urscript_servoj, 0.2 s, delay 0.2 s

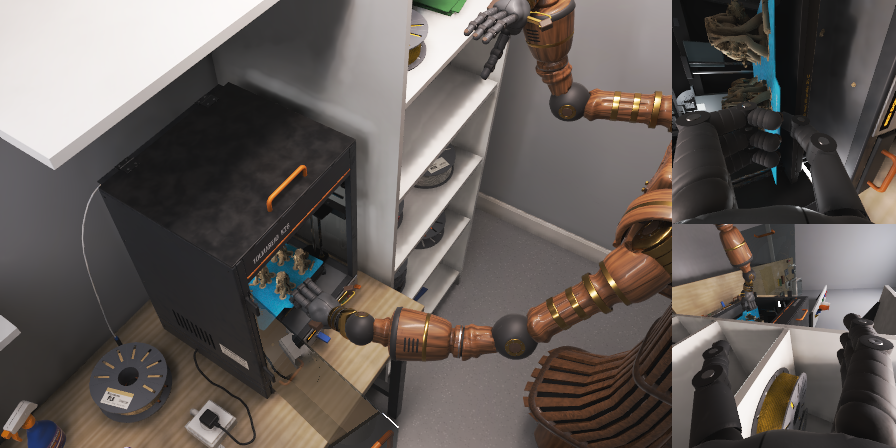R joints 74 -14 87 62 -110 -19, 579 73 751, 11 90 -41, 6 41 91, 126, tips 0 -75 145, 23 74 147, 0 74 147, -23 74 147. L joints 32 34 47 -99 34 119, 774 554 213, 91 -11 -41, -40 6 -91, 0, tips 0 0 145, 23 -11 108, 0 -11 108, -23 -11 108. Torso joints 826. Camera 140 1212 1611, 39 -51 -77, -82 -57 -3
servoj([1.2986, -0.2426, 1.5125, 1.0736, -1.9208, -0.3319]) # right
rq_move(0) # right
set_thumb([0.000, -0.075, 0.145]) # right
set_index([0.023, 0.074, 0.147]) # right
set_middle([0.000, 0.074, 0.147]) # right
set_ring([-0.023, 0.074, 0.147]) # right
servoj([0.5661, 0.5941, 0.8217, -1.7227, 0.5988, 2.0745]) # left
rq_move(255) # left
set_thumb([0.000, 0.000, 0.145]) # left
set_index([0.023, -0.011, 0.108]) # left
set_middle([0.000, -0.011, 0.108]) # left
set_ring([-0.023, -0.011, 0.108]) # left
set_torso([0.826])

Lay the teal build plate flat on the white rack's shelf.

servoj([1.2976, -0.2439, 1.5149, 1.0707, -1.9209, -0.3303]) # right
servoj([0.7160, 0.5512, 0.6108, -1.6807, 0.6118, 1.9219]) # left
set_thumb([0.000, -0.005, 0.142]) # left
set_middle([0.000, -0.012, 0.108]) # left
